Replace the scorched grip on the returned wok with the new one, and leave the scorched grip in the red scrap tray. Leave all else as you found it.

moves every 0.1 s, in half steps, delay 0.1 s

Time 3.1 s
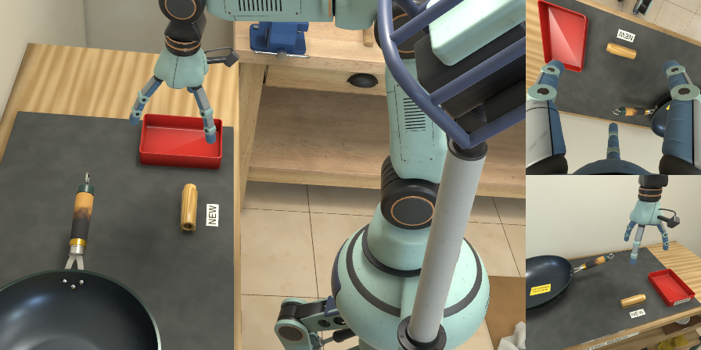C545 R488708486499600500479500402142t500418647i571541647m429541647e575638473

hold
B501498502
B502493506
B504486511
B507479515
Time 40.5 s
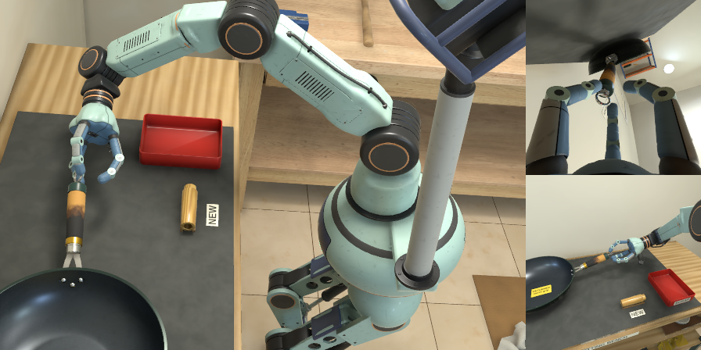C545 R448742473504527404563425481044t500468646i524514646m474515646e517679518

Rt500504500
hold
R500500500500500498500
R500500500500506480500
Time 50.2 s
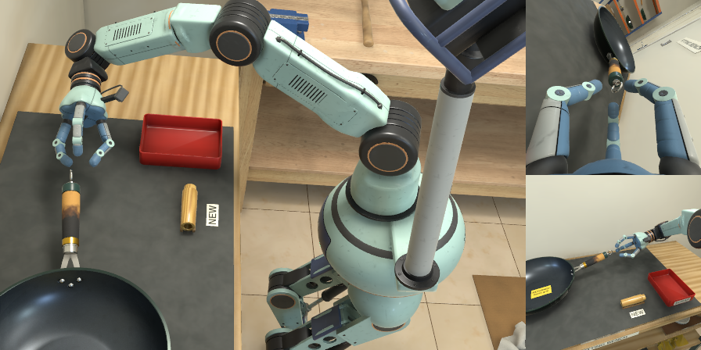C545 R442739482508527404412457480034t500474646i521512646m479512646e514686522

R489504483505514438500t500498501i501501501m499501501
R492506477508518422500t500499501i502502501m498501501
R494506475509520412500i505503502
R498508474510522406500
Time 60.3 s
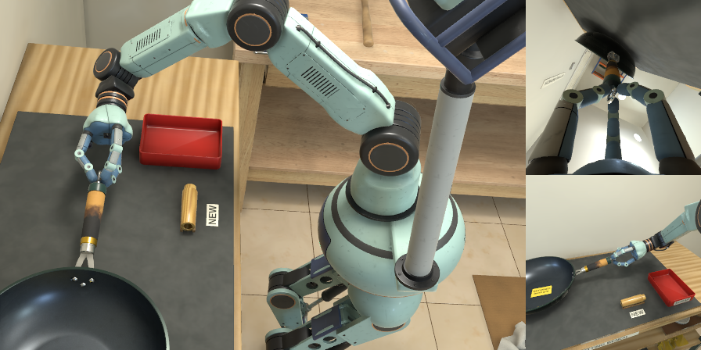C545 R454742473501526403600507503012t500487647i513507647m487507647e521673517

Rt500505500i495498500m505497500
R500500500500498502500t500505500i500500499m505497500
R500500500500494524500t500504498i495497497m505497497
R500502500500486554500t500512493i486491491m514491490
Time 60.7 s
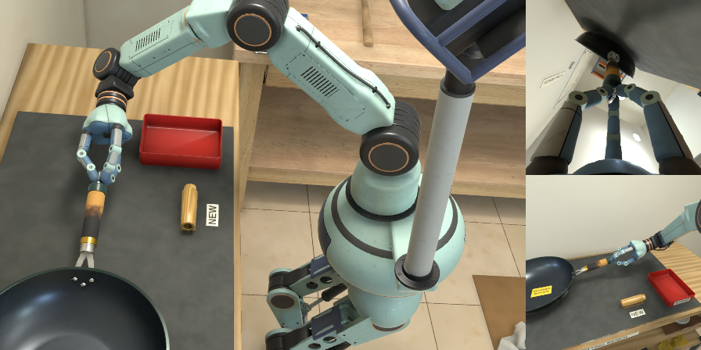C545 R454742473502526403599510504005t500491648i510507647m491506648e521673517

R500502500499478582500t500509494i488492493m510493492
R498502500498472600500t500504497i496495497m502498498
R498502500499470610500i497494497m503499498
R498502500499470612500t500504498i497491497m504499498
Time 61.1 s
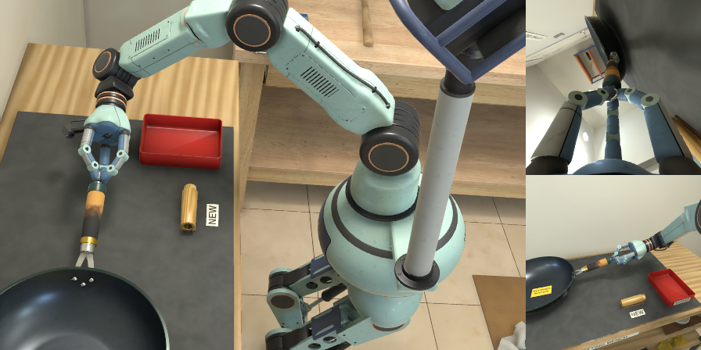C545 R453742473502526403572567519000t500493646i504510645m494502644e521674517

R498500498499470612500t500507497i497489496m506498497
R498500498499470612500t500508496i498489496m507497496
R496500498499470614500t500510495i497488496m511497495
R496498498499470612500t500509495i494490495m515497493
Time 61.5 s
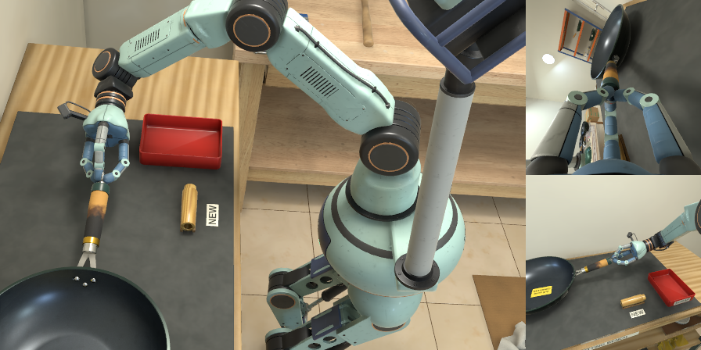C545 R453742473501527404493596526000t500494645i503506643m488500646e521674518

R496500498499470612500i494492495m518498492
R498500496499470614500t500509495i493492494m521499490
R498500496499470612500t500509495i492490493m525500489
R498500496497470610500i492488493m526502489
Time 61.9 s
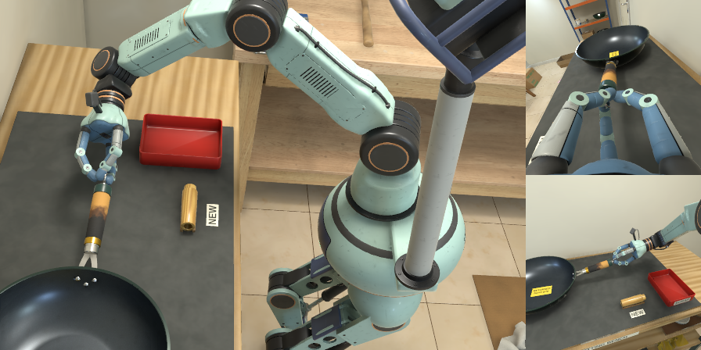C545 R452742473501527404420558515004t500497644i500508643m482492646e521674517

R498500496497476588500t500507495i492486492m527505489
R500500496499486556500t500506496i491484491
R502500494501490540500t500506496i491482491m516510496
R500502494499490538500t500507495i490482490
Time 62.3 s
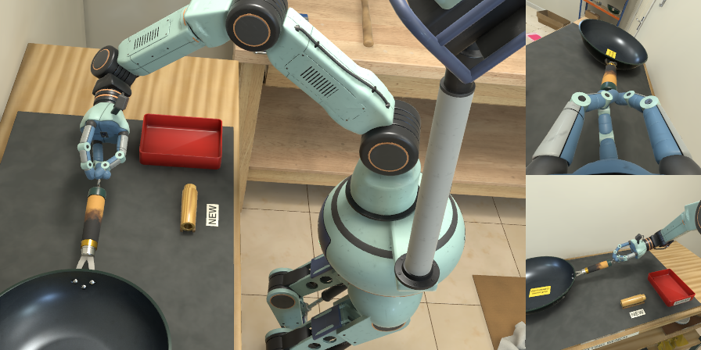C545 R452741473501527404400505501002t500501642i498511642m495485638e521674518

R498502496499490538500t500508495m516508495
R500502494499490540500t500509494i489481488m518507493
R502500496499482564500t500510494i488481488
R502498498498474594500t500511493i487480487m519506491
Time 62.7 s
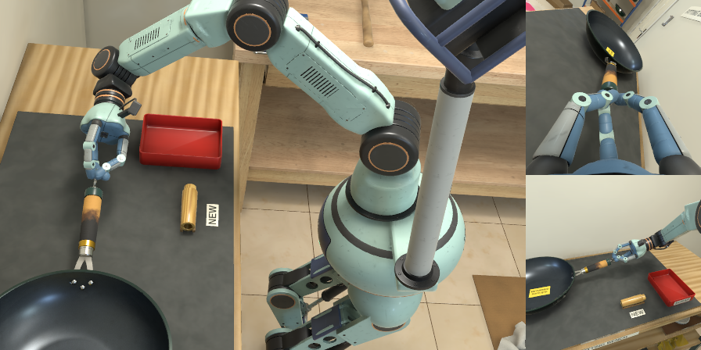C545 R452741473500526404404474493003t500502641i496510641m496486638e521673517

R500498500499470608500t500509494i490482489m519506492
R502498500499470612500t500507496i494484493m517506494
R502498502499470612500t500503499i501487498m512509498
R502498504499470610500t500499501i509491504m508511501
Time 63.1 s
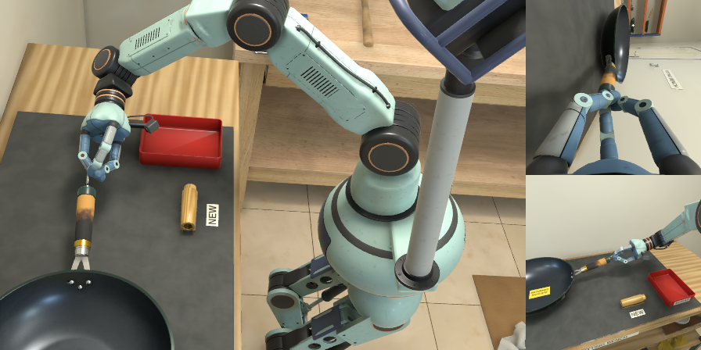C545 R453741473501526403455414477005t500504641i488507637m496487640e521673517

R504500504499470612500t500499502i510492505m508511502
R504500502499470608500t500493504i515495508m503514504
R502498502499476588500t500492504i516495509m503514504
R502500504499484564500t500493504i512500508m500509503
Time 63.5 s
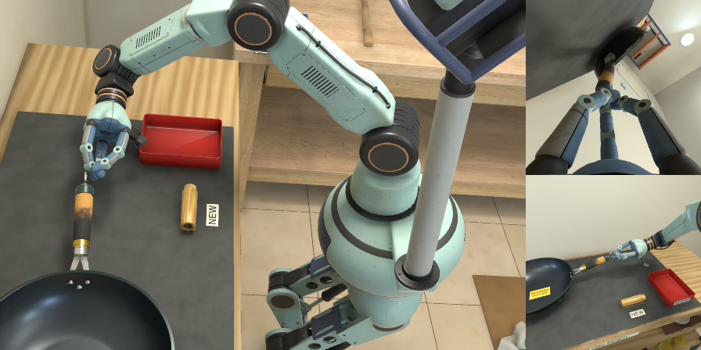C545 R453741474501526403536410476003t500503643i489507639m492489644e521673518

R501500506499492536500t500488504i516503508m498510502
Rt500477504i526509508m489515502
R500500502t500470502i532513505m482518500
Rt500475500i528508502m482515499
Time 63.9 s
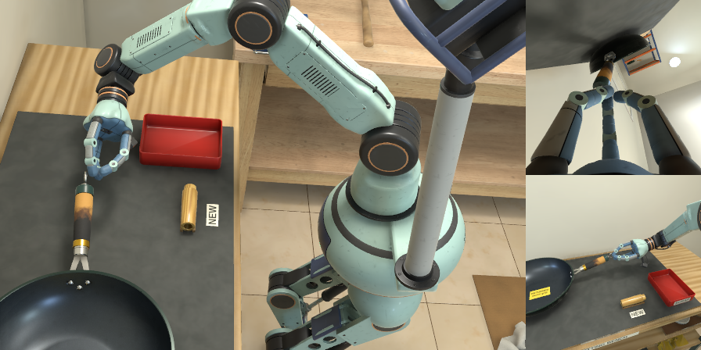C545 R453740475501525403557420479011t500487648i505511646m485500647e521673518

Rm489513499
R500500500500500498500m496509500
R500500500500504480500i504500500m500506500
R500500500502510456500
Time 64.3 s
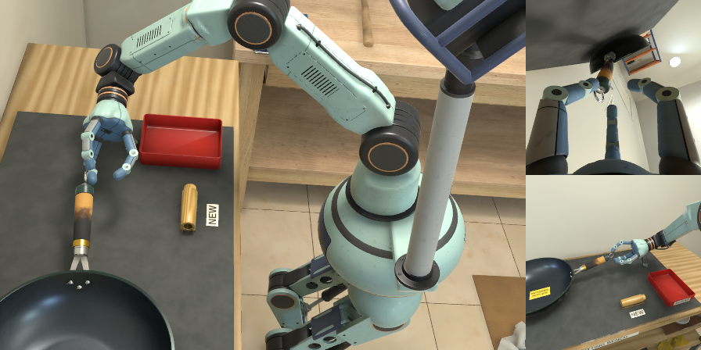C545 R453740475501525403555419479048t500468647i527517647m471515647e521673518

R498500500502518430500
R498500500502526408500
R500502500501528396500
R500502500501528392500
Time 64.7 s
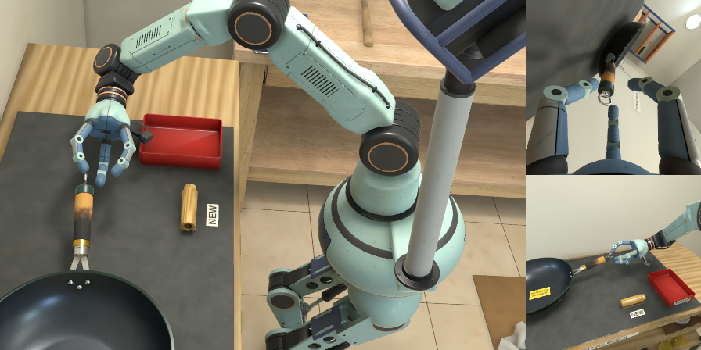C545 R453741475501526403499403474049t500467647i528517647m472516647e521673518

R498502502503528394500
R498502500502528398500m500499500
R500502500501524416500
R500502500499518436500
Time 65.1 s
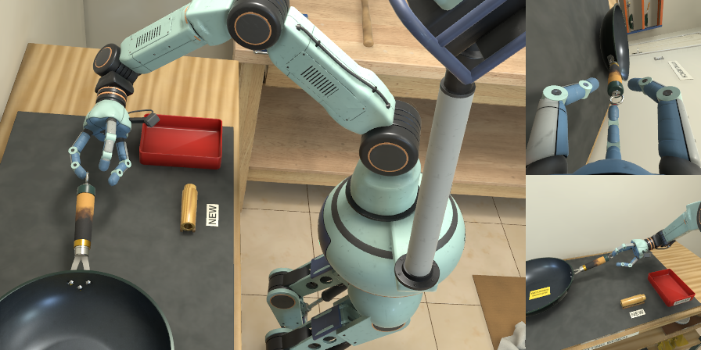C545 R453741475500526404428433481049t500467647i528517647m471517647e521673518

R500500500499510464500
hold
R500500500500500498500
hold
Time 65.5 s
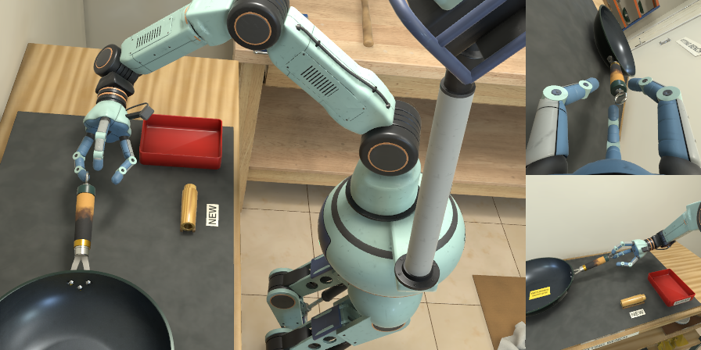C545 R453741475500526403413452487049t500467647i528517647m472516647e521673518

hold
R500498504t500505500i496497500m504498500
R499498508t500504499i495497499m504498499
R499496512t500511497i487492495m513493496
R501496516t500504499i496497499m504498499
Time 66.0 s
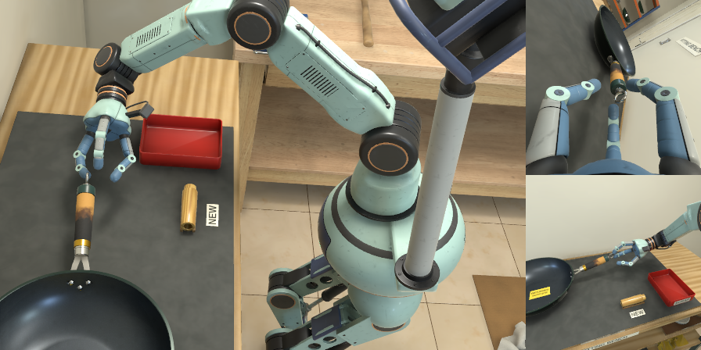C545 R453741476500526403414452487042t500471646i524514646m475515646e521673519

R500494520t500510497i489493496m511493496
R500494524t500496501i505503502m496502502
R500494524t500496502
R499496518
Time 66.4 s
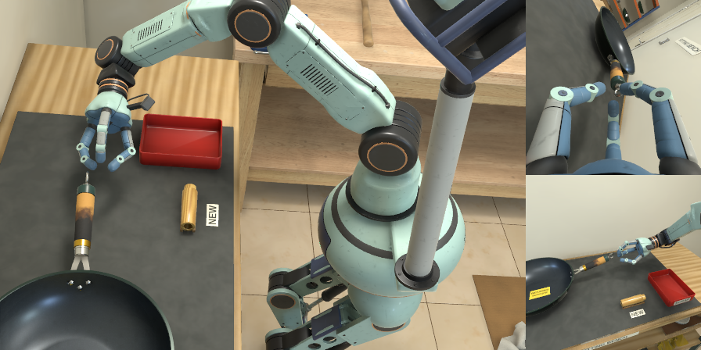C545 R453740481500526403414452487028t500477645i518510644m481511644e521673521

R499496512t500497501
R499498508i502501501
hold
R500500502
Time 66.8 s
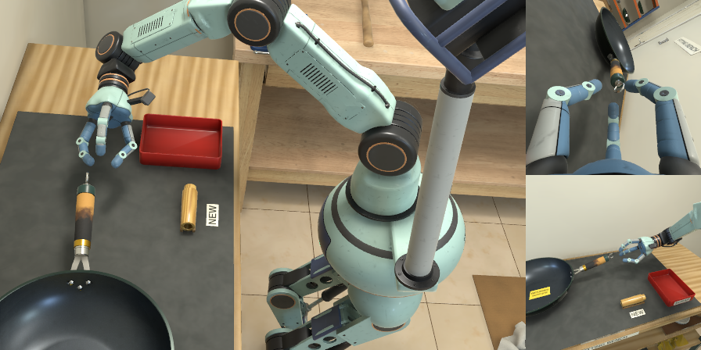C545 R453739483500526403414452486039t500472647i524514646m476514646e522674522

hold
hold
R498500500501502488500i499500500
R496500498500506474500t500506498i492495497m507496498
R490500495500512454500t500503500i498499500m502499500
